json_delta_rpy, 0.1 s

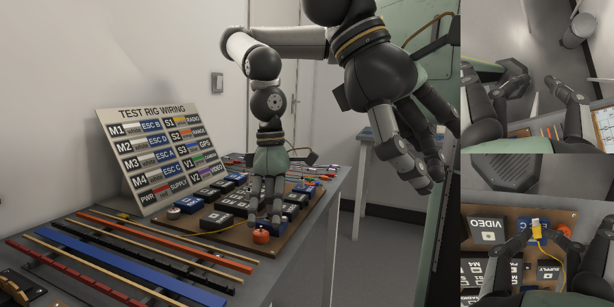R 377 -44 55, -6 13 -99, 51 85 8, 15, tips 0 -17 146, 23 101 130, 0 15 145, -23 103 129. L 318 265 229, -32 40 -86, 86 50 -8, 23, tips 0 21 145, 23 -101 131, 0 -19 146, -23 -101 131. Base. Camera 581 530 317, -18 -96 -21, -98 18 0

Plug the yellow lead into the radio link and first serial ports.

{"right": {"position": {"x": 1.0, "y": -0.8, "z": -0.2}, "rotation": {"roll": 2.5, "pitch": 4.4, "yaw": 0.6}, "grip": 0.17}, "left": {"position": {"x": 0.1, "y": -0.5, "z": 0.1}}}
